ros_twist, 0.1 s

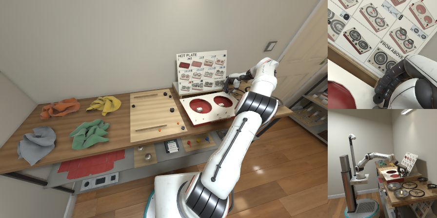R 703 -439 93, 0 0 -100, 99 14 0, 26, tips 22 44 176, 34 91 179, 9 91 178, -14 57 94, -30 56 84. Base. Head -5 45. Camera 23 148 621, 70 -6 -71, -9 -100 0

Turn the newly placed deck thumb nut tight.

twist: {linear: {x: 0.069, y: 0.030, z: -0.003}, angular: {x: 0.00, y: 0.00, z: 0.00}}
gripper: {position: 0.024}
thumb: {thumb_x: 0.000, thumb_y: 0.000, thumb_z: 0.000}
index: {index_x: 0.000, index_y: 0.000, index_z: 0.000}
middle: {middle_x: 0.000, middle_y: 0.000, middle_z: 0.000}
ring: {ring_x: 0.000, ring_y: 0.000, ring_z: 0.000}
little: {little_x: 0.000, little_y: 0.000, little_z: 0.000}
cmd_vel: {linear: {x: 0.000, y: 0.000}, angular: {z: 0.00}}
head: {pan: 0.00, tilt: 0.00}
